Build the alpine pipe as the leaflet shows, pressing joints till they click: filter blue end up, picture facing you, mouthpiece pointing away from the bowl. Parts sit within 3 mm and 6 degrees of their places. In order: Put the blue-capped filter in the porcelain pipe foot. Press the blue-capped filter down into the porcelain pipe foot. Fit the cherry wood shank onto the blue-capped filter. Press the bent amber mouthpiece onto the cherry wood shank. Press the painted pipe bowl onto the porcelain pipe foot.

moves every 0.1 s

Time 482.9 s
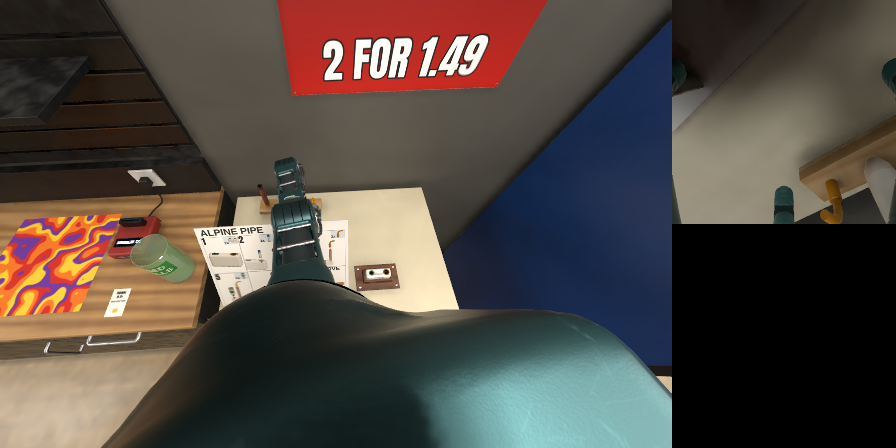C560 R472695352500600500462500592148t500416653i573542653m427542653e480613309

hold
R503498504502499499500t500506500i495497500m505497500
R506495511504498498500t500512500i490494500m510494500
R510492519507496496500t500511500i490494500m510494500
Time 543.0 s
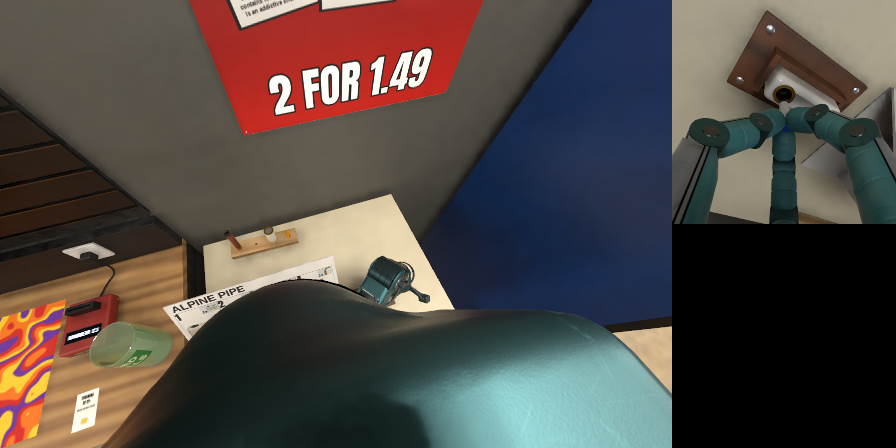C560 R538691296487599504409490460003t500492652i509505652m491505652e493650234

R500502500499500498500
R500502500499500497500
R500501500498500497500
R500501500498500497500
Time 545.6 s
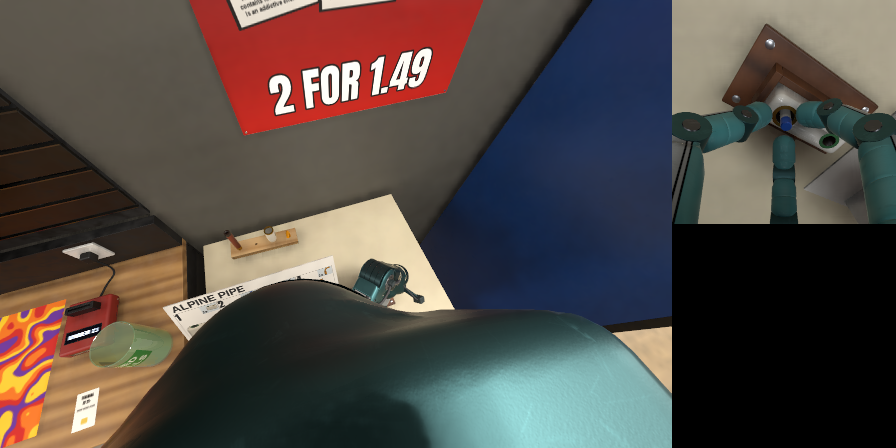C560 R538698296494600500408494461027t500478653i519511652m481511652e492649232

R499484501
R496478506501498500500i502501500
R492475512503496499500
R485474521506495498500
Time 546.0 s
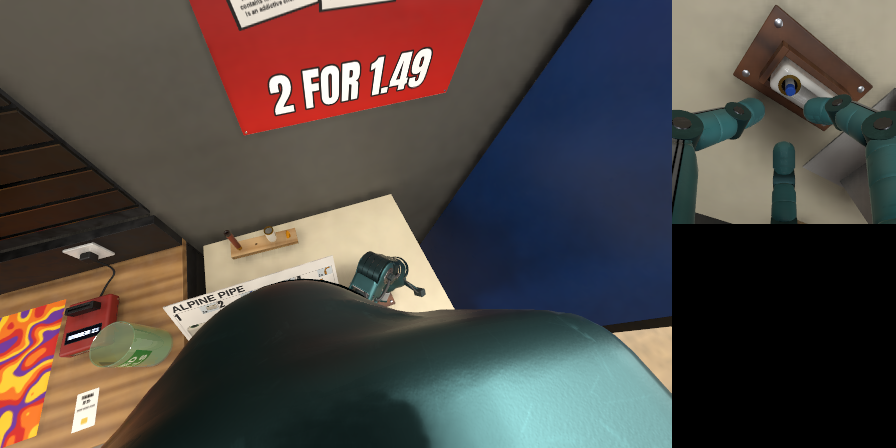C560 R535689300495600503410497457035t500474653i522513653m478513653e493650234

R478475529509494498500
R472476534510493498500
R469477537510493499500
R468479537509493500500
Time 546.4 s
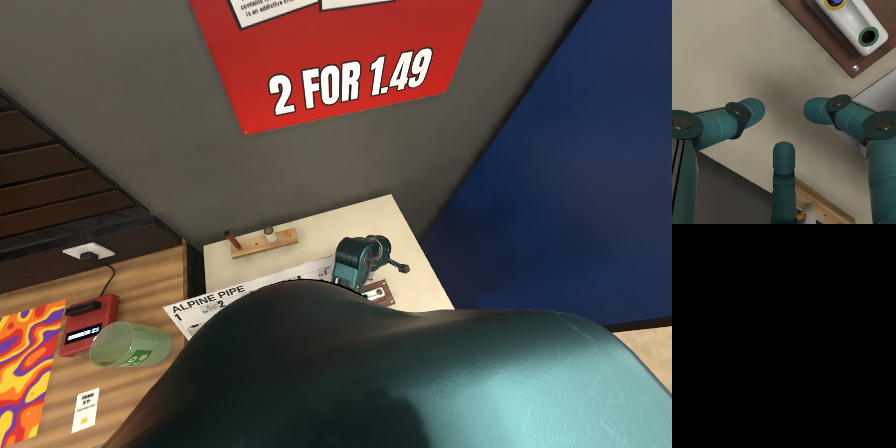C560 R523678315497598517415507448035t500474653i522513653m478513653e496650237

R467480536508493500500
R464481534507493500500
R462482531506493501500
R458483527505493502500
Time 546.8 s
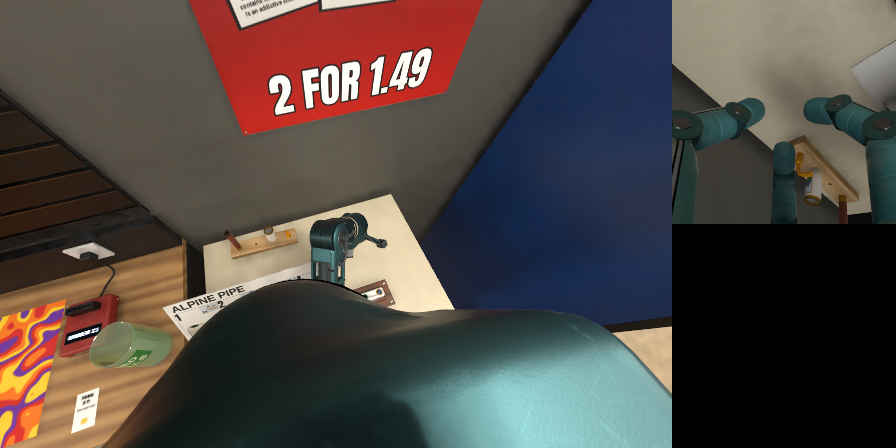C560 R507670330495596526420512441035t500474653i522513653m478513653e497650246

R456484524504493502500
R453485519503494501500
R451486515503494501500
R449488511502494501500
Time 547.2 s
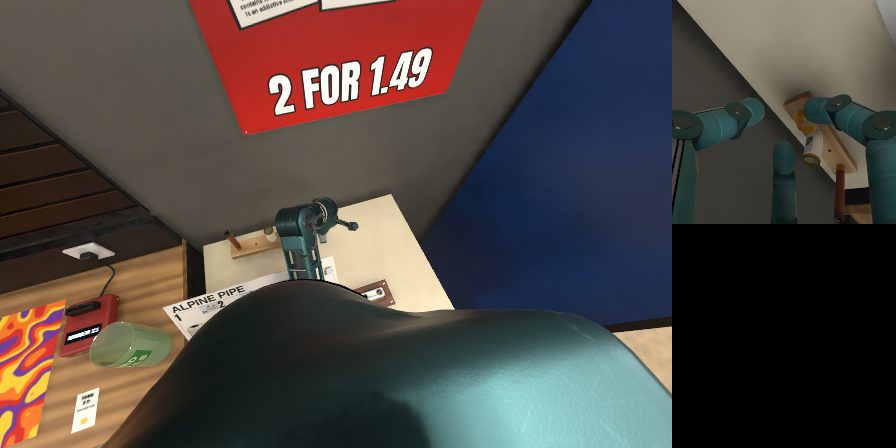C560 R486663338491595530426514434035t500474653i522513653m478513653e493648255

R448490507501494501500
R448491505500495501500
R447493503499495501500
R447495502498495501500
